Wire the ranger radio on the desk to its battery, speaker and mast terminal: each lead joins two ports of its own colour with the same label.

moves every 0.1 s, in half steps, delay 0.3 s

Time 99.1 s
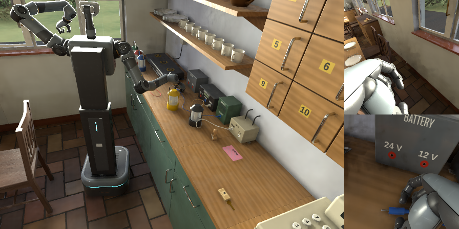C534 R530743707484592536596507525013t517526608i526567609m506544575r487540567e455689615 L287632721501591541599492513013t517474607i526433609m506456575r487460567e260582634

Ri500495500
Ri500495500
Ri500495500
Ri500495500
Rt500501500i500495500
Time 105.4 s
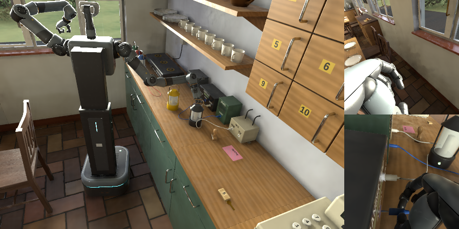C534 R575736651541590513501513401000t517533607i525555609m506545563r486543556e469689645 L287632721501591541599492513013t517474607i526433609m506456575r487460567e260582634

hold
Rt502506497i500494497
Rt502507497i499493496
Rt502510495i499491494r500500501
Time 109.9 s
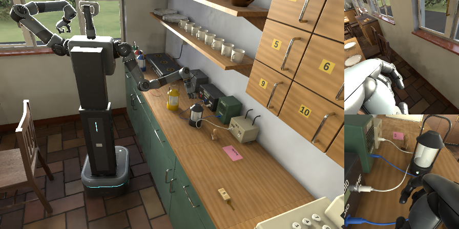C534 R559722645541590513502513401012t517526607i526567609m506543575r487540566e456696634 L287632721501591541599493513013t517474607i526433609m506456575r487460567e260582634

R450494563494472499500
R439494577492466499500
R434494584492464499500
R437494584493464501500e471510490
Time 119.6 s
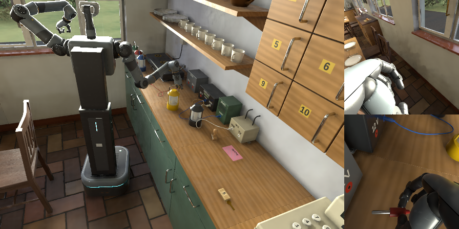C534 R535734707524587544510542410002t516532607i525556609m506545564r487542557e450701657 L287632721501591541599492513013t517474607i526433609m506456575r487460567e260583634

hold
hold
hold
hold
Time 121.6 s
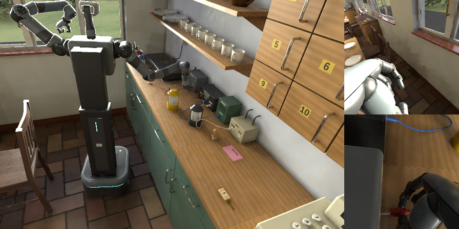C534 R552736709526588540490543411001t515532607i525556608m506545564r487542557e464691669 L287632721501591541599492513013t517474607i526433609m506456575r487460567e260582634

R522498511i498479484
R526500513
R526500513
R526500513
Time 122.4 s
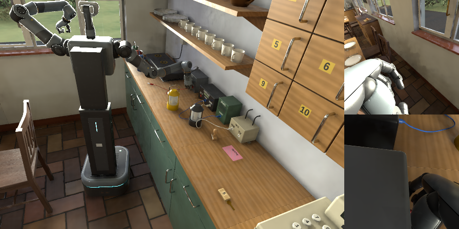C534 R557736711526588539489543410000t512535606i525556609m506545564r487542557e468685673 L286632721502591541599492513013t517474607i526433609m506456575r487460567e260582634

hold
hold
R505500503
R497500500
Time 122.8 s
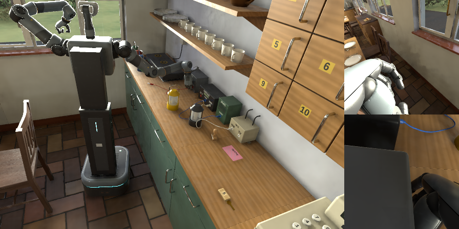C534 R557736711526588539489543410000t511536605i525556609m506545564r487542557e469685674 L286633721502591541599492513013t517474607i526433609m506456575r487460567e260582634

R496500498
hold
hold
hold
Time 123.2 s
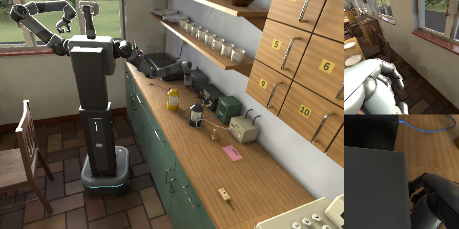C534 R557736711526588540489544411000t512535606i525556609m506545564r487542557e468687672 L287632721501591541599493513013t517474607i526433609m506456575r487460567e260582634

Rt506516492i499483489
R497498500t502506498i499494497
R497496500t500499500i500501500
R497496500t500499500
R494488499t500498499i500501499
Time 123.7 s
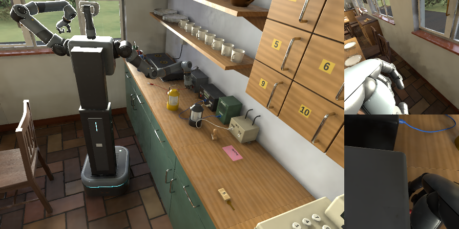C534 R557736711526588540489543411000t512535606i525556609m506545564r487542557e468687672 L287632722501591541599493513013t517474607i526433609m506456575r487460567e260582634

R488480494t500498499i500502499
R467468488t501495500i501506499m500500502r500499501
R447458479t503493501i501509499m500499505r500499505
R435460473t504495502i501508500m500499507e463538463
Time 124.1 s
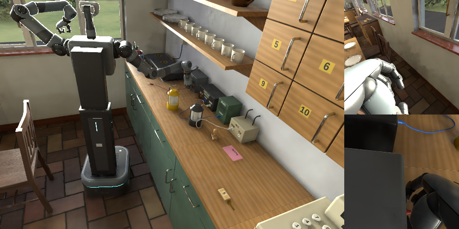C534 R556734710526588540490543411002t512533606i525559610m506545564r487542557e467688671 L287632722501591541599493513013t517474607i526433609m506456575r487460567e260582634

R433464471t504497501i501504500m500499507r500499506e464534465
R444472475m500500506r500499505
R461482483i500499500r500499504
R481492492
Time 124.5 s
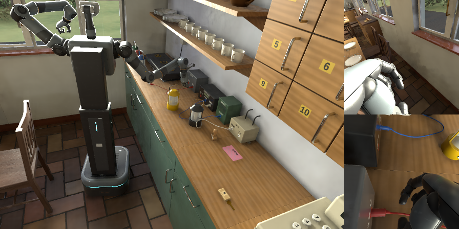C534 R546726707526588540490544411012t514527607i526566609m506544568r487541561e461694666 L287632721501591541599493513013t517474607i526433609m506456575r487460567e260582634

Rr500500501
R500500500m500500501r500500501
hold
hold
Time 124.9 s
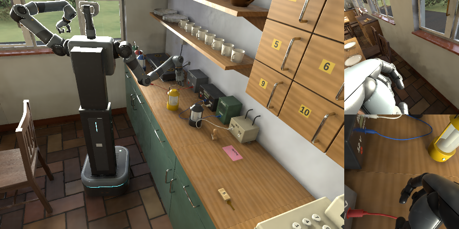C534 R537722703526588540490544411012t517526607i526567609m506544574r487540566e455698662 L287632721501591541599493513013t517474607i526433609m506456575r487460567e260582634

R497500500499492498500
R496500501496482498500
R491500502495474497500
R491500502493468495500
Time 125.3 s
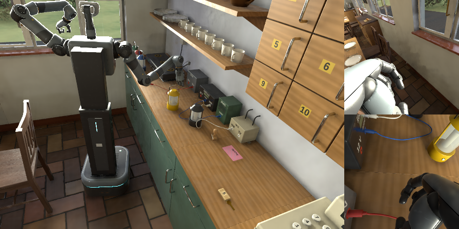C534 R537722703526588540490543410012t517526607i526566609m506544575r487540567e455698662 L287632721501591541599493513013t517474607i526433609m506456575r487460567e260582634

R491502502492466493500
R490502503494466492500
R490502503494466492500e499502460
R490500503495466494500
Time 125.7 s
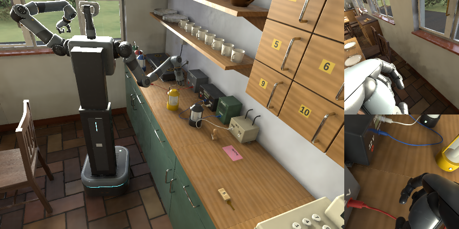C534 R534722703519589540514538409012t517526607i526566609m506544575r487540567e454699656 L287632721501591541599492513013t517474607i526433609m506456575r487460567e260582634

R491500502495466494500
R491502502495466491500
R490502503495466491500
R491500502497466493500
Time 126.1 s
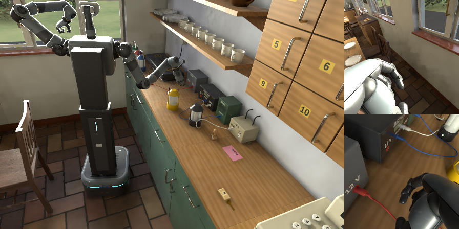C534 R532722704514590541537533413012t517526607i526566609m506544575r487540567e454700650 L287632721501591541599492513013t517474607i526433609m506456575r487460567e260582634

R491500502498466491500
R491502502498466491500e496492454
R490502503498466491500
R491500502500466490500
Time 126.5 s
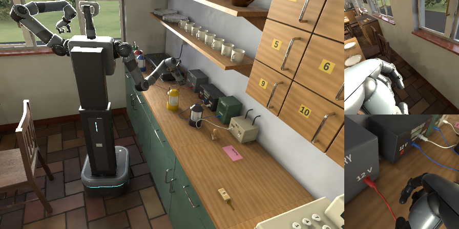C534 R530723705509591540560527425012t517526607i526566609m506544575r487540567e452700642 L287632721501591541599493513013t517474607i526433609m506456575r487460567e260582634

R491500502501466492500
R490502503501466492500
R490502503502466490500
R490500503502464490500
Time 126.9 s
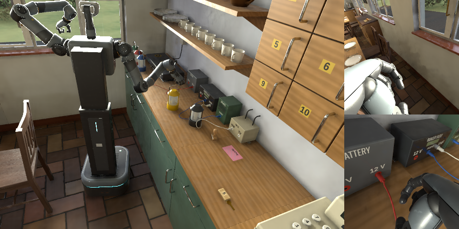C534 R528723705504591541582521446012t517526607i526566609m506544575r487540567e451698630 L287632721501591541599493513013t517474607i526433609m506456575r487460567e260582634

R485502504501464492500e497484458
R478502508502466493500e497484461
R466504512501466494500e492488465
R454508516499466496500e491488469
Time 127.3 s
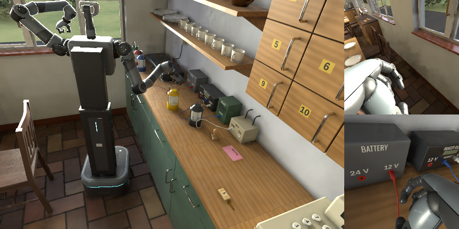C534 R526723706500591542593515467012t517526607i526566609m506544575r487540567e449696624 L287632721501591541599492513013t517474607i526433609m506456575r487460567e260582634

R445510518500466497500
R439510520502464499500
R437510520500464500500
R438510519499464498500
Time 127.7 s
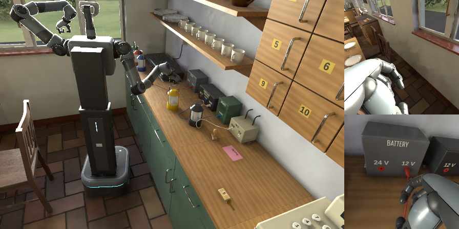C534 R517725709493591541599511493012t517526607i526566609m506544575r487540567e448693616 L287632721501591541599492513013t517474607i526433609m506456575r487460567e260582634

R438512522499464498500
R436510523502464499500
R438510522502464499500e511482481
R438510522500464497500
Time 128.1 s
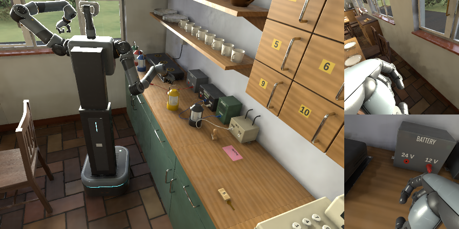C534 R501727714482592536597510524012t517526607i526566609m506544575r487540567e446690610 L287632721501591541599493513013t517474607i526433609m506456575r487460567e260582634

R438510522500464500500
R438510522500466500500
R437512520502466499500
R439510520502466499500
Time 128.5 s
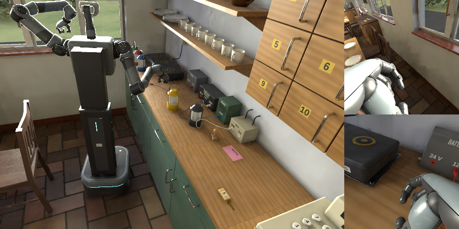C534 R487730720474592530587508549012t517526607i526566609m506544575r487540567e448686607 L287632721501591541599493513013t517474607i526433609m506456575r487460567e260582634

R451506516500472500500
R466504512500480500500
R482504507500490500500
hold
